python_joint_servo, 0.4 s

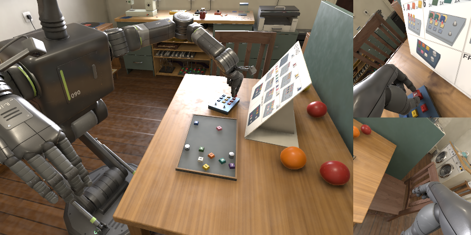R joints 103 73 -56 127 -96 98 -128, 410 -293 289, 0 0 -100, 100 0 0, 96, tips 15 -12 123, 21 106 124, 4 106 125, -13 107 122, -28 104 102. L joints 108 65 -113 95 59 -91 117, 501 488 54, 0 0 -100, -12 -99 0, 4, tips 15 -33 124, 16 -60 126, 6 -44 71, -10 -40 63, -21 -40 57. Torso joints 190. Camera 704 -387 560, -42 68 -60, 87 50 -4
right.servo_j([1.804, 1.268, -0.982, 2.222, -1.671, 1.704, -2.242])
right.gripper.move(0.096)
right.move_thumb(0.015, -0.012, 0.123)
right.move_index(0.021, 0.106, 0.124)
right.move_middle(0.004, 0.106, 0.125)
right.move_ring(-0.013, 0.107, 0.122)
right.move_little(-0.028, 0.104, 0.102)
left.servo_j([1.879, 1.133, -1.976, 1.665, 1.024, -1.581, 2.042])
left.gripper.move(0.004)
left.move_thumb(0.015, -0.033, 0.124)
left.move_index(0.016, -0.060, 0.126)
left.move_middle(0.006, -0.044, 0.071)
left.move_ring(-0.010, -0.040, 0.063)
left.move_little(-0.021, -0.040, 0.057)
torso.move(0.190)

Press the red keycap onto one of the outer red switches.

left.servo_j([1.875, 1.128, -1.975, 1.665, 1.027, -1.587, 2.054])
left.gripper.move(0.000)
left.move_thumb(0.015, -0.035, 0.124)
left.move_index(0.016, -0.058, 0.125)
left.move_middle(0.006, -0.044, 0.072)
left.move_ring(-0.010, -0.040, 0.064)
